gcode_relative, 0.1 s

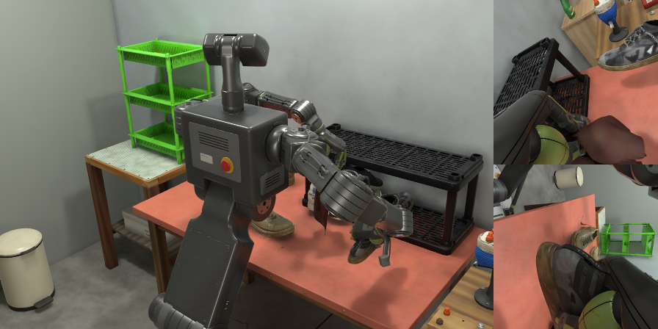R 191 -365 184, 67 16 -73, -23 97 0, 34, tips 25 26 124, 20 77 125, 5 73 127, -13 65 121, -28 68 109. L 362 -124 291, 0 0 -100, -48 88 0, 0, tips 12 -38 125, 22 -51 126, 4 -53 128, -13 -48 122, -28 -49 109. Base. Camera -1003 -995 1024, 67 62 -40, 66 -75 -5

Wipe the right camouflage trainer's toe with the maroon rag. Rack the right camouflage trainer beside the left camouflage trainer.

T1 G91 G1 X0.0 Y-0.6 Z-0.2 A0.0 B0.0 C0.0 S18.9
T2 G91 G1 X-0.1 Y-0.7 Z-0.1
M100 (base) 0.0 0.4 0.0
